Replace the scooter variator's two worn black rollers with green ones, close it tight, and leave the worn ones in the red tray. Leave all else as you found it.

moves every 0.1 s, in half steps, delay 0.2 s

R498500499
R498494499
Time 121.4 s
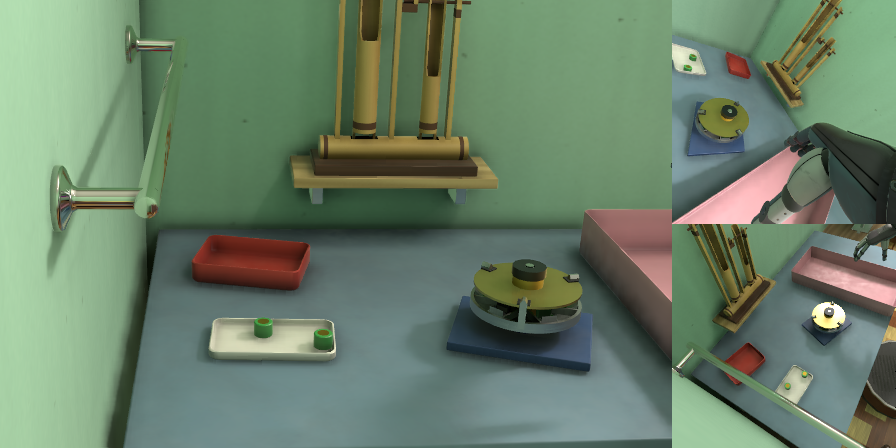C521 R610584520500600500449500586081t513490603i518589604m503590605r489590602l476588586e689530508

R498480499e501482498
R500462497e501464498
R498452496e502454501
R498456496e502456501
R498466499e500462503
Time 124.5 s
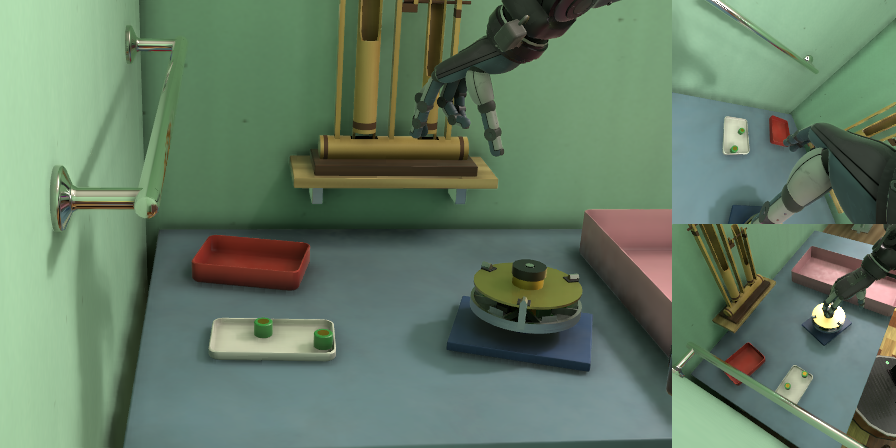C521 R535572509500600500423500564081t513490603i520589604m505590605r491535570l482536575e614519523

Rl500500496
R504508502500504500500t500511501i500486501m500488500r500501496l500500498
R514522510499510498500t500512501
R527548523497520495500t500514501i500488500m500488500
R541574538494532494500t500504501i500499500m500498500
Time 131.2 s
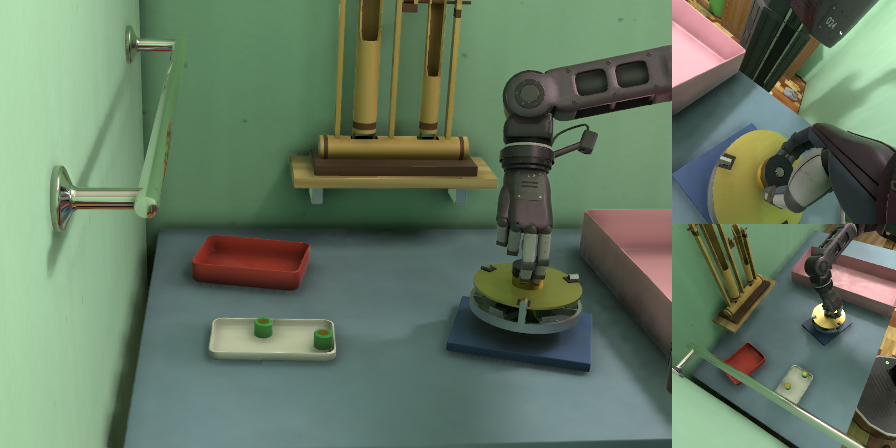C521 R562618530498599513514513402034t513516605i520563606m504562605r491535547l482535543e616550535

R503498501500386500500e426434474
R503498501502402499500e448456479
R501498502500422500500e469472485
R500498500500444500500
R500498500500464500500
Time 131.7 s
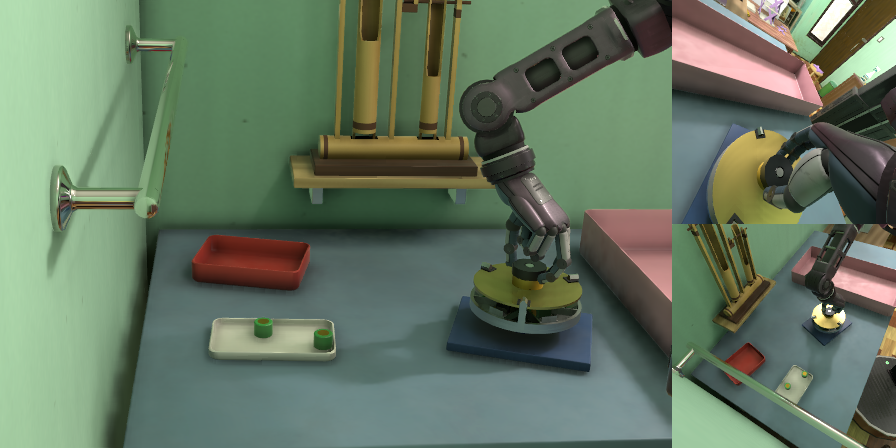C521 R563618530488599506588513454034t513515605i520563606m504561605r491535547l482535543e599535530

R500498500501482502500
hold
hold
R499498498500504500500t502527492i498484496m501488496r500501500
R499498498500506500500t501512498i499493499m501495499
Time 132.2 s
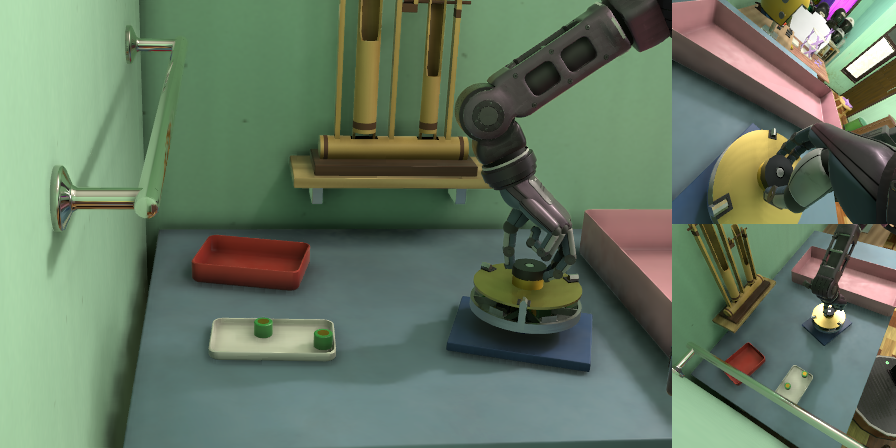C521 R563618530487599503596514476034t513515605i520563606m504562605r491535547l482535543e599534529

R499498498500508500500t500499500i500501500m500501500r500499500
R499498498501516502500t500497500i500503500m499502500r500499500
R498500497501554502500t501496500i500504500m499504500e509504503
R500500496500592500500t501494500i500506500m500506500r500500502l500500501
R500498496500612500500t501497500i500503500r500499505l500498504
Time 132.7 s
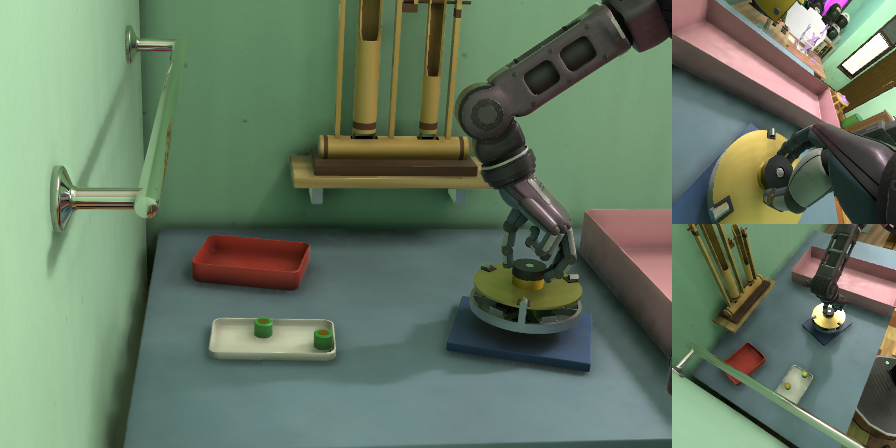C521 R563618530487599504593514466040t512513605i520565606m504565605r491535548l482535543e600535530

R498498497500618500500t500499500i500501500m501501500l500499503e564540521
R498500497500618500500t500501500i500499500e586558523
R500500496500618500500r500500502l500500501e595562517
R501500497500616500500t500501500l500500501e595558507
R498498497500618500500r500500502e593556500
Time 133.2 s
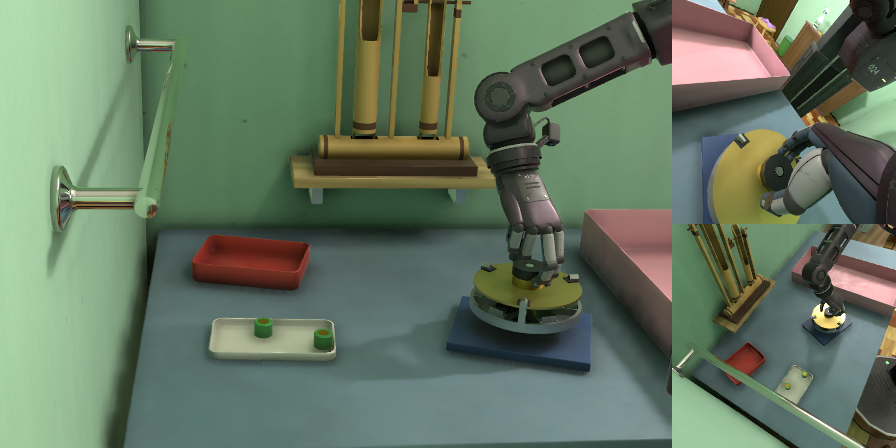C521 R562618530497599514522514403046t513510605i520569606m505568605r491534552l481534546e616545534

R499498498500618500500r500500502l501500501e592548491
R497498499500618500500l501500501
R497500499498620501500r500500501l500500501e572530482
R499498498498620501500l500500501
R499498498500616500500l500500501
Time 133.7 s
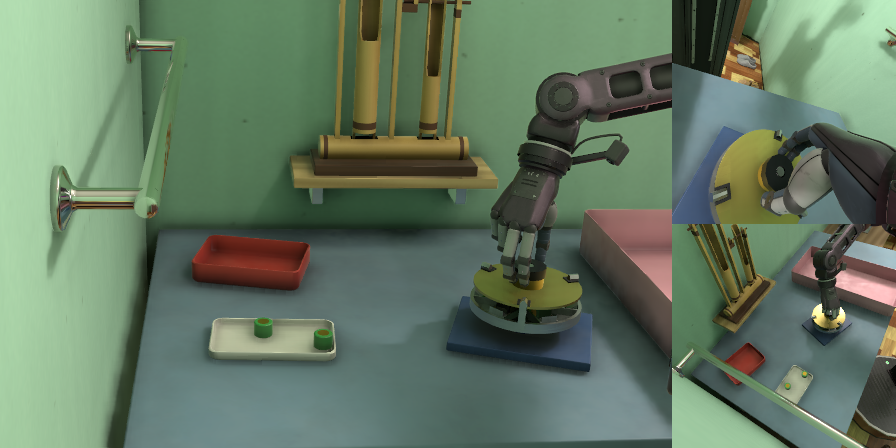C521 R562618530510599510427514433046t513510605i520568606m505568605r492534555l482533548e637555532

R499498498500614500500
R497500499500614500500
R498500501500614500500l500500501
R499500503500614500500
R499498503501618502500
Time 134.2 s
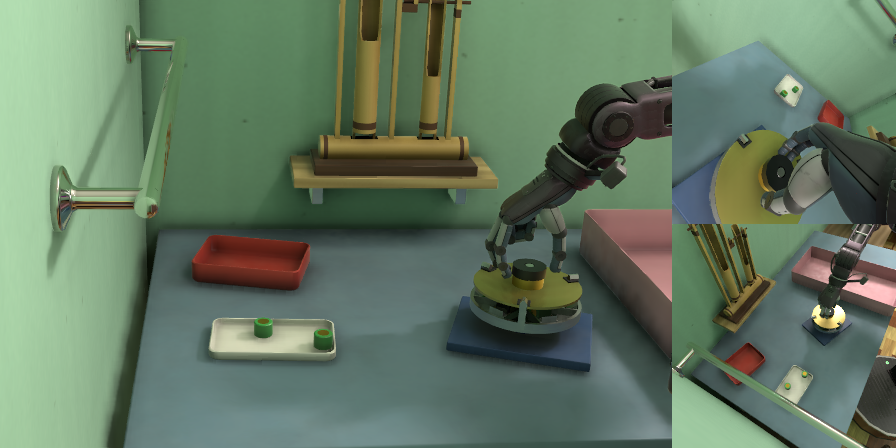C521 R563618530514599496405514526046t513510605i520568606m505568605r492534555l482533549e644557529

R498500501501618502500
R496500498500616500500e419460522
R498500497499616498500e392414513
R503498501501618497500e379388497
R504496502503620498500e386402486
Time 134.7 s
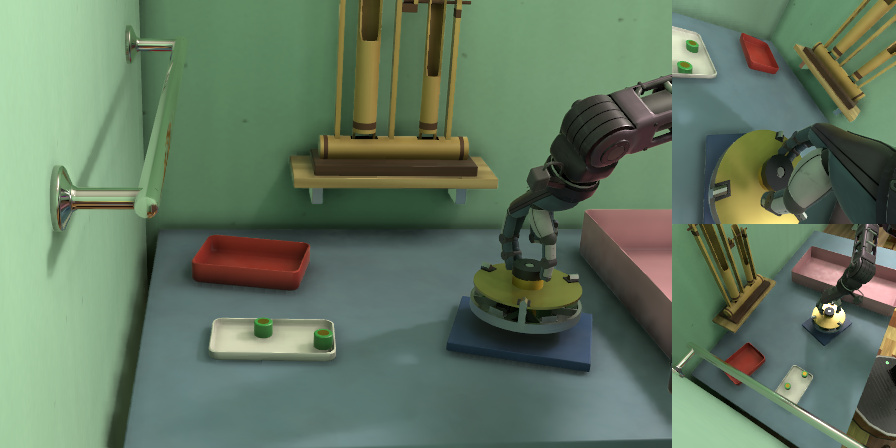C521 R562618530502599485482515597046t513510605i520568606m505568605r492534555l482533550e626549534

R506498501502620499500e398430478
R503498498499610498500e417450478
R501498497499592498500e437462479
R501498497502570499500
R501498497502548499500
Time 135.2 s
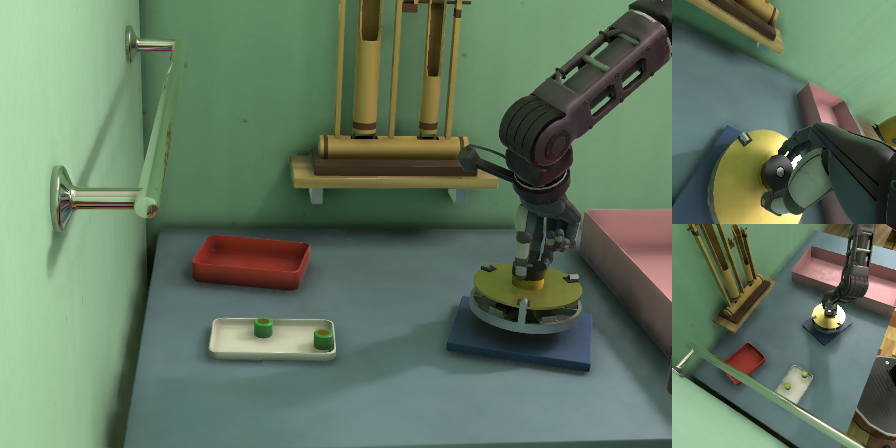C521 R563618530490599490570514570046t513510605i520568606m505568605r492534555l482533550e603532529

R501498497500528500500
hold
hold
Rt500502500i500498500m500497500
Rt500508500i500492500m500492500
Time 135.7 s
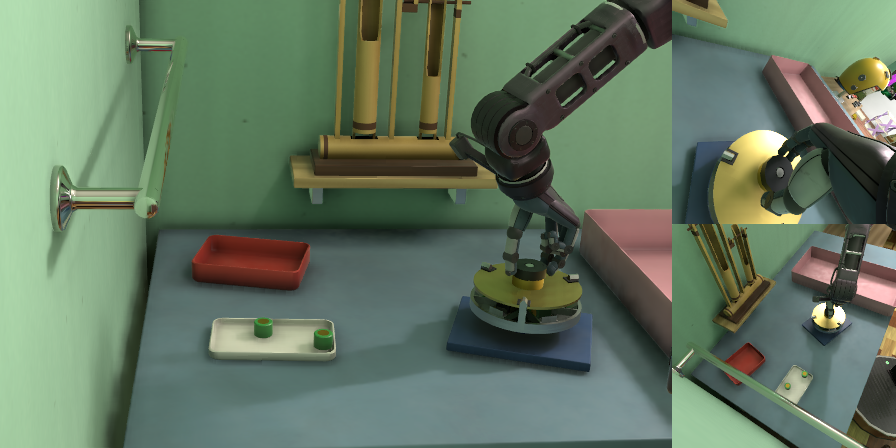C521 R563618530488599493585514551046t513510605i520568606m505568605r492534555l482533550e600532529

Rt500506499i500497499m500497499
Rt500505500i500494500m500495500
Rt500505499i500497499m500497499
Rt501512498i500493499m500493498r500500498l501500498
Rt501519496i499491498m500491497
R499500498500466500500r500500497e508492497
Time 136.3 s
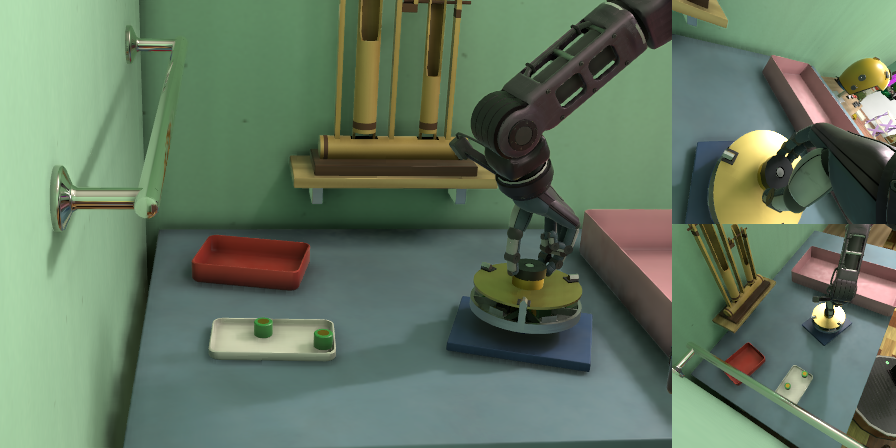C521 R563618530488599493585514552036t513514604i520563605m505563605r492534554l482533549e600532529

R497498499500420500500t501519496i499490498m500490497l501500498
R497498499500390500500r500500498e553504509
R497498499500382500500r500500498l500500498e575522516
R497498499500380500500e592532517
R498498497500382500500m500491498r500500498l500500498e604542514
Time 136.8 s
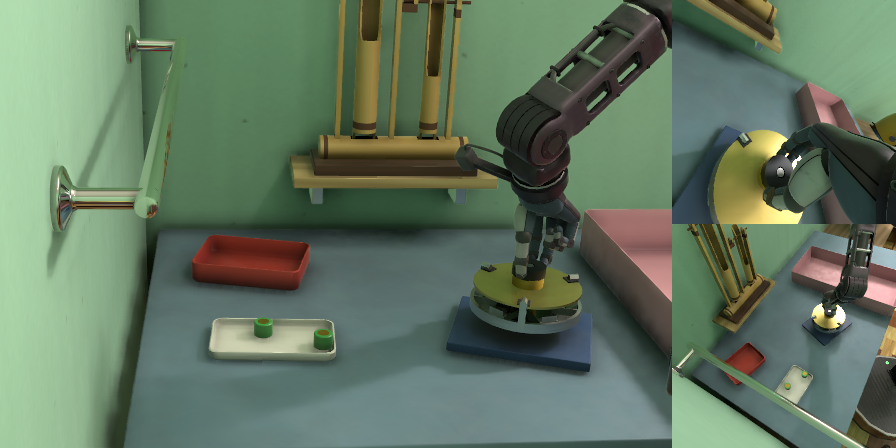C521 R563618530496599487534514593035t513515604i520563605m505563605r492534551l483533546e609533530

R497500495498382501500e618568509
R497500495498380501500r500501498l500501498e623592502
R497498495501380502500e616600492
R498500497501380502500e592586484
R500500496500384500500m500490497r500501499l500501499
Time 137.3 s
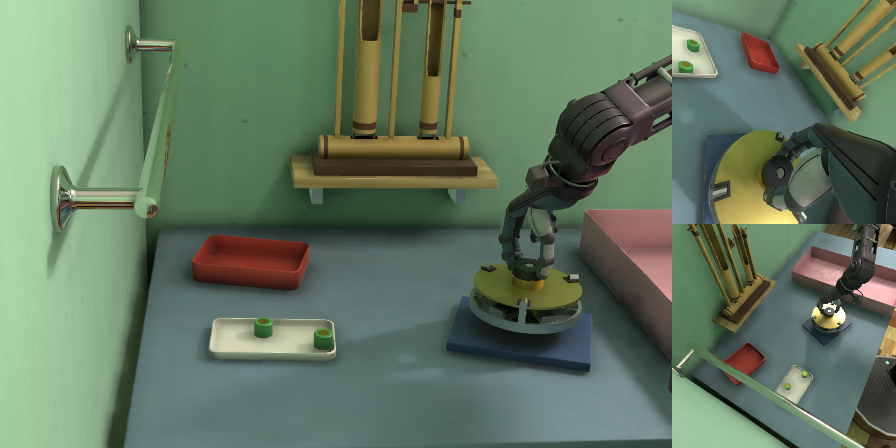C521 R562618530509599489436514575035t513515604i520563605m505563605r492534549l482534544e637550531

R500498496500388500500
R500500496500390500500
R500500496500392500500e489506505
R501498497500388500500r500501499
R501500497500384500500
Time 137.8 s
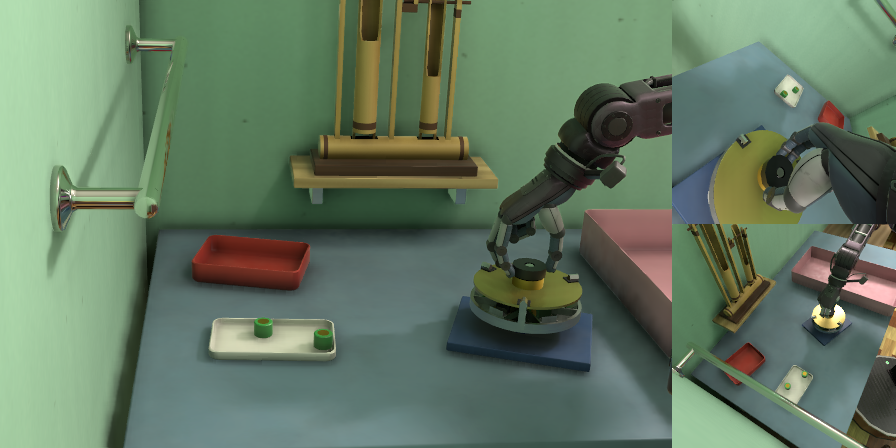C521 R562618530514599502402514488035t513515604i520563605m505563605r492535548l482535543e643557530

R501500497500380500500
R501498494500378500500
R502498496500378500500e428490518
R502500496500378500500e423480514
R502500496502378499500e417464508
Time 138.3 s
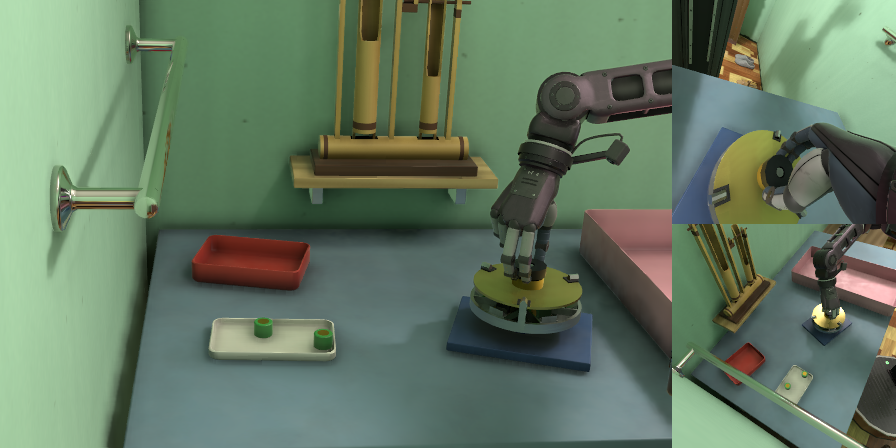C521 R562618530505599512460513409035t514515604i520563605m505563605r492536547l482535543e629556534

R501500497502380499500e411438498
R502498499502380499500e403416486
R502498499502380499500e408414476
R503498501502386499500t498519496e426432474
R503498501500400500500e448454479
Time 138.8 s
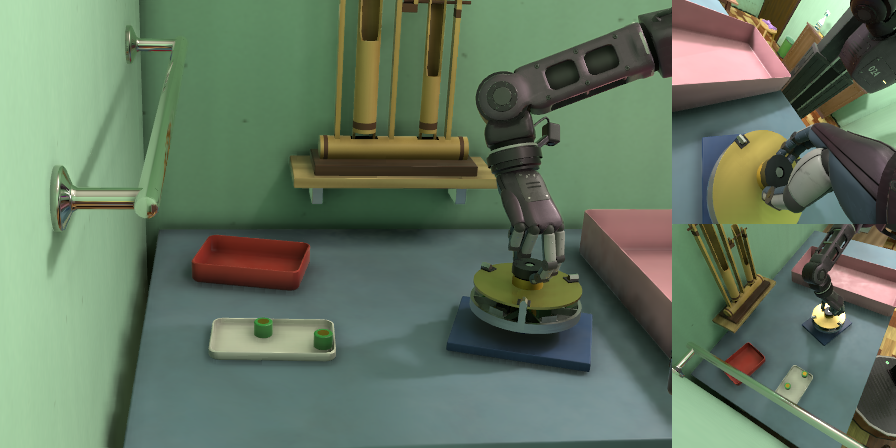C521 R563618530491599510568514428035t514515604i520563605m505562605r492536547l482535543e607541533

R501500502500420500500e469472485
R500500500501442502500
R499498498503462501500
R499498498502482499500
R499500498500494500500
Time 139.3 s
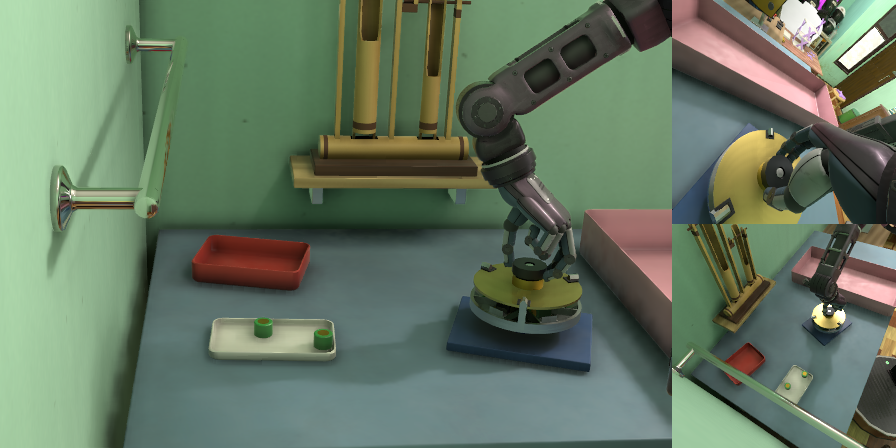C521 R563618530487599503595514473035t512515604i520562605m505563605r492536547l482535543e599534529

hold
hold
R499498498500502500500t500511498i499495499m500494499
R501498497500504500500t500502500i500499500m500499500
R501500497500508500500t500498500i500502500m500502500e499496498
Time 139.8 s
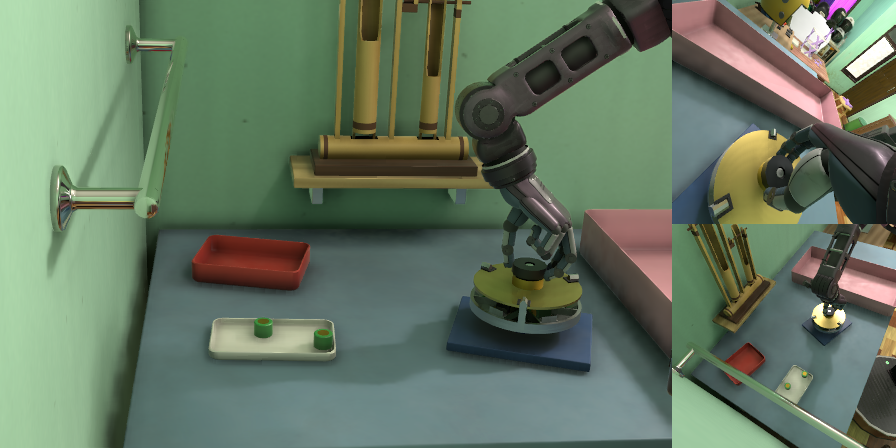C521 R563617530487599503596514475036t512515604i520563605m505563605r492536547l482535543e599534529

R500500496502516499500t500496500i500504500m500504500
R498500497502552499500i500504500
R498500497500592500500
R501500497501614502500m500501500r500500502l500498502
R500498496500618500500r500499503l500499502e565536520
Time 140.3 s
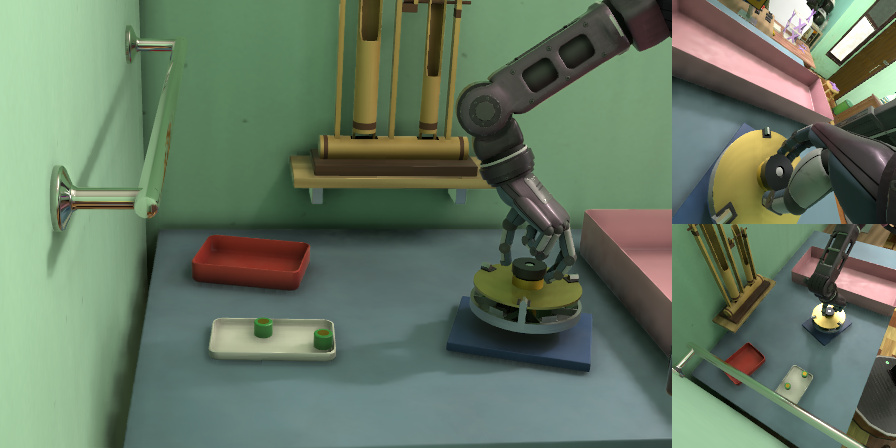C521 R562618530489599508581514443044t512511604i520567605m505567605r492536547l482535543e601535530

R497498495500618500500r500498506l501498505e582552521
R498500497500618500500l500500503e592560517
R499500498500618500500r500500503l500500502e598560508
R499498498500620500500r500500502l500500501e597554499
R499498498500618500500r500500502l501499503e590552492
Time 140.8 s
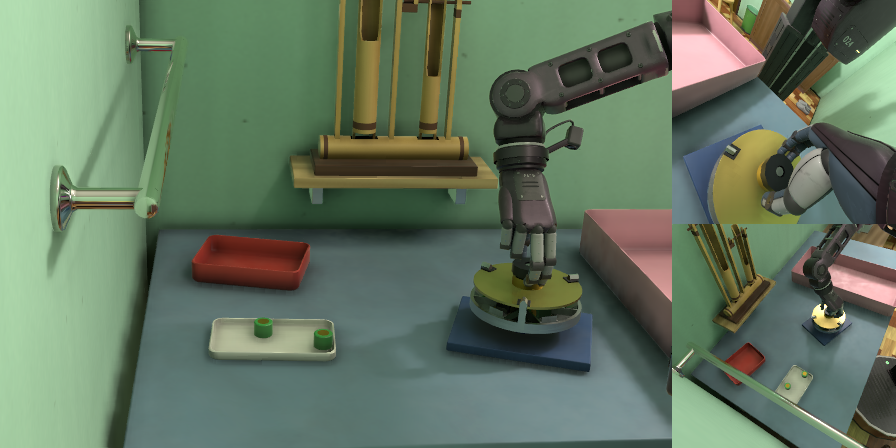C521 R562618530501599514491514401045t512510604i520567605m505567605r492534553l482533547e621548534

R499498498500618500500
R499498498500618500500
R497498499500618500500
R497500499500616500500
R499500498498614501500e537524488
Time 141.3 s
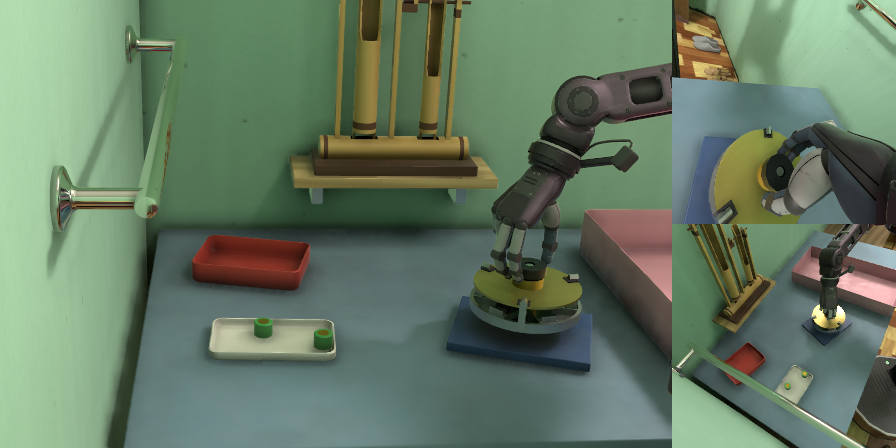C521 R563618530513599506410515458045t512510604i520567605m505567605r492534555l482532550e640555531

R499498498501614502500
R501500502500614500500
R498498501500616500500
R498500501500618500500e456486517
R498500501501618502500
